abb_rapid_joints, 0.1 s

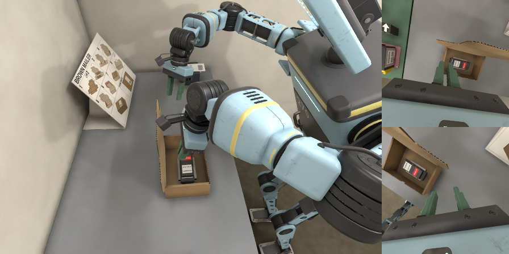R joints 125 48 -94 100 -82 73 8, 556 -204 214, 20 27 -94, 69 -72 -6, 40. L joints 147 32 -111 100 -78 73 65, 549 138 279, 29 -5 -96, 1 -100 6, 9. Torso joints 419. Base. Camera 564 544 801, -7 -69 -72, -100 10 0
T_ROB_R: MoveAbsJ [125.5,48.4,-94.0,100.0,-82.0,72.8,8.1], vmax, fine, tool0;
T_ROB_R: g_MoveTo 39.9;
T_ROB_L: MoveAbsJ [147.3,32.0,-110.9,99.7,-77.6,73.0,65.1], vmax, fine, tool0;
T_ROB_L: g_MoveTo 8.7;
Set_torso [419.4];
Set_base [0.0,0.0,0.0];

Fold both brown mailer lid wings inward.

T_ROB_R: MoveAbsJ [124.4,45.8,-91.1,92.7,-76.8,75.0,-8.8], vmax, fine, tool0;
T_ROB_L: MoveAbsJ [147.8,25.3,-107.9,92.3,-75.1,75.2,64.9], vmax, fine, tool0;
T_ROB_L: g_MoveTo 0.5;
Set_base [-0.1,0.0,0.0];
